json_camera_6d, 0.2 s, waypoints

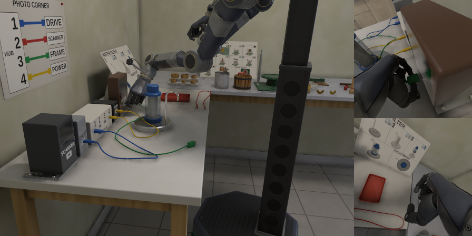R 112 -413 1542, -2 94 33, -92 -15 37, 17, tips 17 24 106, 17 70 107, 6 44 74, -10 40 66, -21 39 60. L -222 -57 1321, -40 84 35, 11 -34 93, 6, tips 16 -32 106, 19 -61 108, 6 -45 63, -10 -43 55, -22 -42 50. Base. Camera 433, 2 -94 -33
{"right": {"position": [0.112, -0.413, 1.542], "rotation": [-0.394, 0.298, -0.869, -0.919, -0.148, 0.366], "gripper": 0.017, "thumb": [0.017, 0.024, 0.106], "index": [0.017, 0.070, 0.107], "middle": [0.006, 0.044, 0.074], "ring": [-0.010, 0.040, 0.066], "little": [-0.021, 0.039, 0.060]}, "left": {"position": [-0.222, -0.057, 1.321], "rotation": [-0.908, -0.416, -0.048, 0.107, -0.340, 0.934], "gripper": 0.006, "thumb": [0.016, -0.032, 0.106], "index": [0.019, -0.061, 0.108], "middle": [0.006, -0.045, 0.063], "ring": [-0.010, -0.043, 0.055], "little": [-0.022, -0.042, 0.050]}, "base": [0.000, 0.000, 0.000]}

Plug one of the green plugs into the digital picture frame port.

{"right": {"position": [0.111, -0.413, 1.542], "rotation": [-0.397, 0.299, -0.867, -0.917, -0.147, 0.369], "gripper": 0.016, "thumb": [0.017, 0.024, 0.107], "index": [0.017, 0.069, 0.107], "middle": [0.006, 0.044, 0.075], "ring": [-0.010, 0.040, 0.065], "little": [-0.022, 0.039, 0.060]}, "left": {"position": [-0.224, -0.057, 1.321], "rotation": [-0.907, -0.418, -0.046, 0.110, -0.341, 0.934], "gripper": 0.000, "thumb": [0.020, -0.047, 0.098], "index": [0.021, -0.043, 0.097], "middle": [0.006, -0.045, 0.063], "ring": [-0.010, -0.043, 0.056], "little": [-0.021, -0.042, 0.050]}, "base": [0.000, 0.001, 0.001]}
